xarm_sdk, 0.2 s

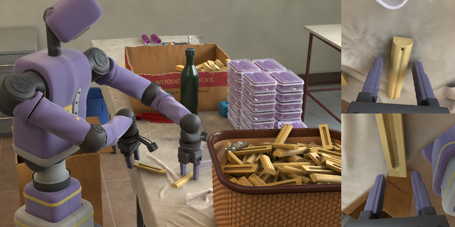R 170 220 742, -2 25 -97, 7 -97 -25, 35. L 369 254 736, 0 0 -100, 99 -12 0, 40. Camera 1179 -1156 1632, -49 78 -39, 85 53 1
right.set_servo_cartesian([170.2, 220.0, 741.7, -165.5, 0.1, 4.3])
right.set_gripper_position(438)
left.set_servo_cartesian([368.6, 254.4, 736.4, -179.9, 0.0, 83.0])
left.set_gripper_position(500)

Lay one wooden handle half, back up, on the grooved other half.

right.set_servo_cartesian([170.2, 220.5, 738.9, -165.4, 0.0, 4.3])
left.set_servo_cartesian([368.9, 254.0, 734.6, -180.0, 0.0, 83.0])
